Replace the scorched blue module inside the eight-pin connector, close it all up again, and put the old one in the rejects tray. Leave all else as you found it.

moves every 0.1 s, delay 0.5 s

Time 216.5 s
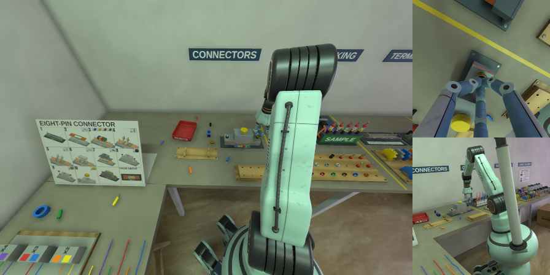C546 R573635389500600501484501401000t500494646i504503646m494502646e544530318 E455545

R500495500500480500500
R500497500500460500500
R500500500500451500500
R500500500500449500500
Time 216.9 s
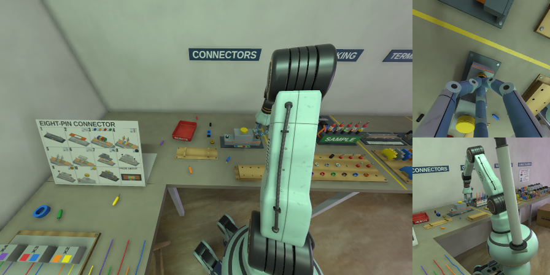C546 R573635389500600500482500402000t500494646i504503646m494502646e544530319 E455545

R500500500500448500500
R500500500500448500500
R500500500500448500500t500519489i477486482m524488483
R500500500500449500500t500512493i484490489m516492490
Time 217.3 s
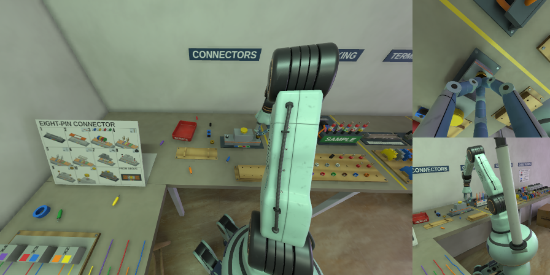C546 R573634388500600500520500402000t500494646i504504646m493502646e544529318 E455545

R500500500500449500500t500505497i492495495m508496496
R500500500499449500500t500502499i496497498m504498498
R500500500499449500500t500502498
R500500500500449501500i496497497m504498497
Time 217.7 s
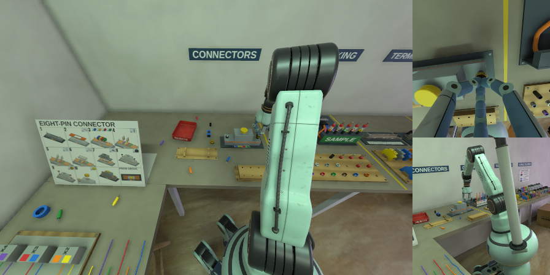C546 R573634388500600500588500453000t500494646i504504646m493502646e544529318 E455545

R501500500500448501500
R501500500500449500500
R500500500500449500500
R499500500500449500500
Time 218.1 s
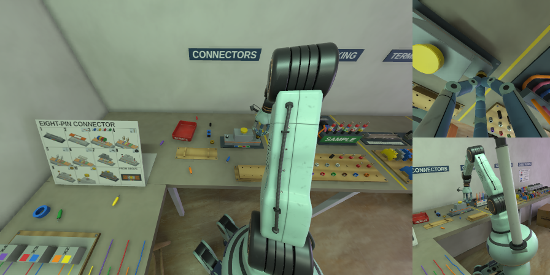C546 R573633388501600500599499517000t500492647i505504647m492502647e544529318 E455545

R500500500500449500500
R500500500500449500500
R500500500500449500500
R500500500499449500500
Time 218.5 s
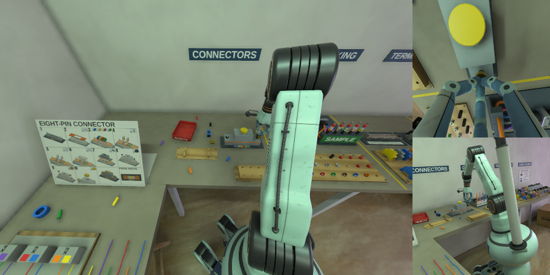C546 R573633388500600500559500581000t500492646i505504647m492502646e544529318 E455545

R500500500499449500500
R500500500500449500500
R500500500500449500500
R500502500500453500500
